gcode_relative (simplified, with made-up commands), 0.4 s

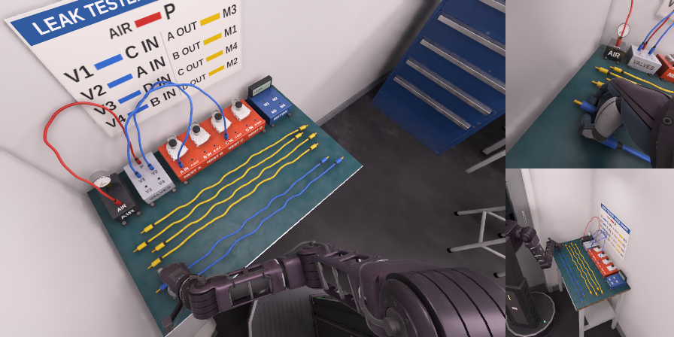R 479 -225 798, 36 25 -90, 55 -83 0, 10, tips 14 24 90, 15 56 92, 5 36 62, -8 33 55, -18 33 50. Base. Camera 270 -212 1525, -7 -44 -89, -100 8 4

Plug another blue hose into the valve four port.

G91 G1 X0.6 Y-0.1 Z-1.7 A0.0 B0.0 C0.0 S2.4
M100 (thumb) 0.1 5.1 0.0
M100 (index) 0.0 -3.6 -0.5
M100 (middle) 0.3 -0.2 0.9
